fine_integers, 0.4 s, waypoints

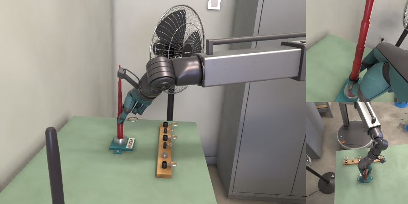R 841 224 97, 47 15 -87, 28 -96 -1, 0, tips 15 33 121, 16 63 122, 7 32 70, -8 29 65, -16 31 56. Camera 561 912 404, 24 -92 -32, -96 -26 3
84104,22352,9741,-29291,-4201,-7695,12,1542,3251,12142,1560,6296,12233,668,3230,6985,-759,2860,6463,-1639,3116,5637

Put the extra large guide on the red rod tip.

84135,22372,9723,-29291,-4205,-7691,322,1513,3017,12161,1540,6602,12248,664,3184,7045,-802,2858,6429,-1561,3112,5648
